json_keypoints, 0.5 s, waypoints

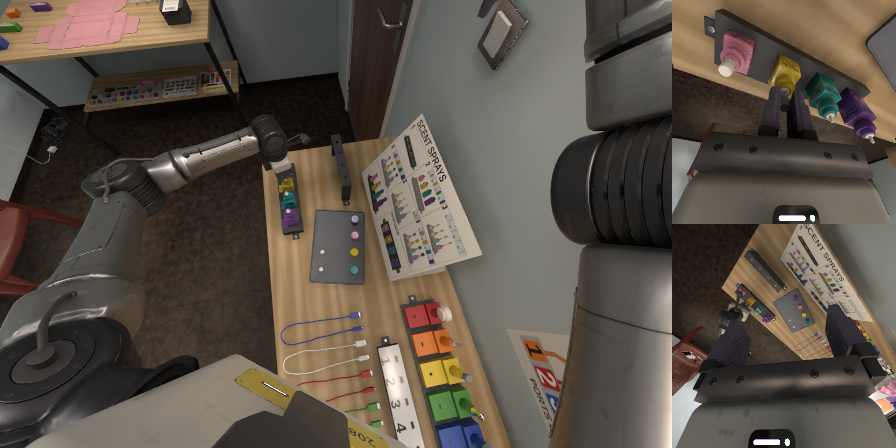R 640 44 591, 22 10 -97, 0 -99 -10, 94. L 531 354 118, 0 0 -100, -66 -75 0, 13. Base. Head 24 69. Camera 211 23 751, 33 15 -93, 40 -91 0
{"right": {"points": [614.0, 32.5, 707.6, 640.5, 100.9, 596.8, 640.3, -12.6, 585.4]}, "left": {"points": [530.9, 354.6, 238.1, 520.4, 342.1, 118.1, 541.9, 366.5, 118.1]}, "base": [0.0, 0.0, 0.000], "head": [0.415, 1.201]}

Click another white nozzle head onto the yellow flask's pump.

{"right": {"points": [614.0, 32.4, 707.5, 640.5, 100.8, 596.8, 640.3, -12.6, 585.4]}, "left": {"points": [531.3, 353.6, 231.5, 524.7, 345.6, 111.5, 538.2, 361.0, 111.5]}, "base": [-0.2, -0.1, 0.000]}
